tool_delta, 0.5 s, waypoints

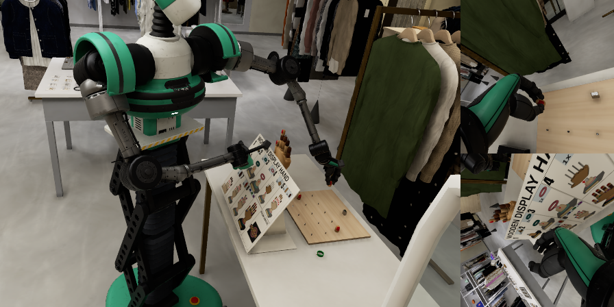R 114 661 1256, -13 -4 99, 43 90 10, 28, tips 15 25 124, 21 69 125, 4 68 125, -12 69 122, -28 71 109. L 517 836 1348, 6 100 5, -79 8 -60, 7, tips 15 -35 124, 24 -56 125, 6 -58 125, -10 -42 57, -22 -41 52. Base. Camera 937, 5 48 88, 100 -10 0

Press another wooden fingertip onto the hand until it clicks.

R500500500500500500501t500500500m500500500r500500500l500500500 L432523423498503543493t502488496i498506498m500506497r499499499l500499499 B500500500
